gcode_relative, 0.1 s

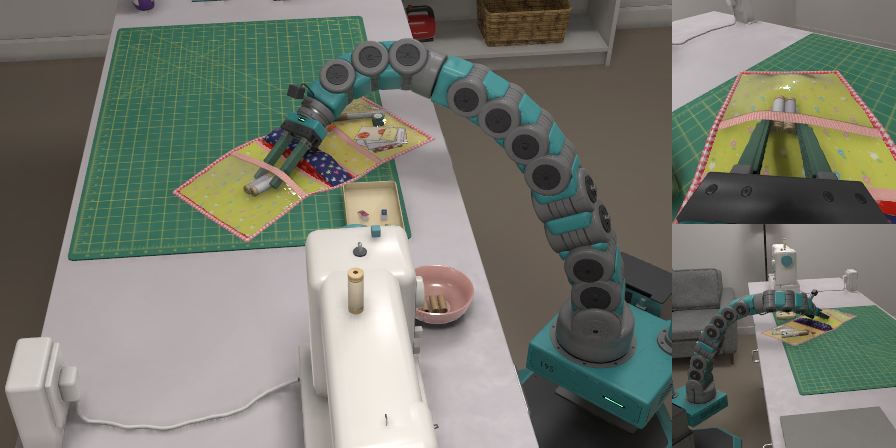R 495 -509 922, 87 -2 -50, -10 -99 -14, 35. Camera 1549 587 1975, -59 -52 -61, -65 76 -2

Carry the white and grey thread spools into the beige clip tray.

G91 G1 X-0.1 Y-1.0 Z-0.2 A0.0 B-0.1 C0.6 S26.8
